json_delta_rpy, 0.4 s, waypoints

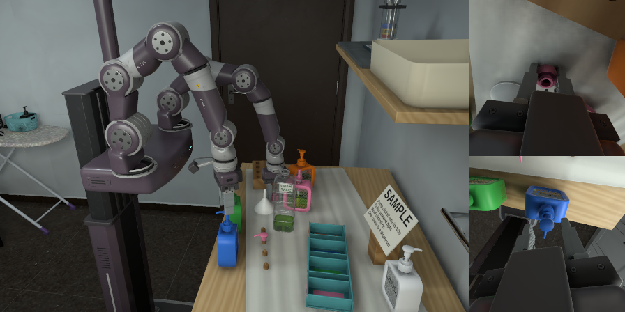R 331 -187 196, 0 0 -100, 42 -91 0, 45. L 449 186 22, 0 0 -100, 95 30 0, 31. Base. Camera 518 -1069 742, -16 90 -40, 99 17 -3

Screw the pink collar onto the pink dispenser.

{"right": {"position": {"x": -0.2, "y": 0.2, "z": 0.1}}, "left": {"position": {"x": 0.4, "y": 0.2, "z": -0.7}, "rotation": {"roll": 0.1, "pitch": -0.2, "yaw": 0.0}, "grip": 0.00}}
